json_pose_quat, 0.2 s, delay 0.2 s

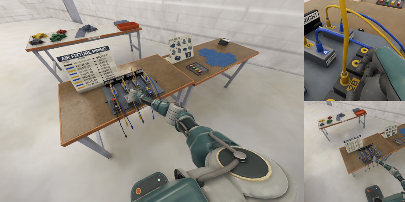R 752 -164 916, 56 17 -81, 33 -94 3, 21, tips 17 21 107, 17 72 107, 7 43 75, -10 41 70, -22 40 62. Base. Head -23 50. Camera 127 -32 1562, 58 -25 -77, -39 -92 0
{"arm": {"position": [0.752, -0.164, 0.916], "rotation": [0.036, -0.939, -0.162, -0.303], "gripper": 0.021, "thumb": [0.017, 0.021, 0.107], "index": [0.017, 0.072, 0.107], "middle": [0.007, 0.043, 0.075], "ring": [-0.010, 0.041, 0.070], "little": [-0.022, 0.040, 0.062]}, "base": [0.000, 0.000, 0.000], "head": [-0.398, 0.880]}

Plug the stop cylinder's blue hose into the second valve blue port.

{"arm": {"position": [0.676, -0.181, 0.965], "rotation": [0.045, -0.935, -0.158, -0.314], "gripper": 0.015, "thumb": [0.017, 0.025, 0.106], "index": [0.017, 0.069, 0.108], "ring": [-0.010, 0.040, 0.067], "little": [-0.021, 0.039, 0.060]}, "head": [-0.397, 0.878]}
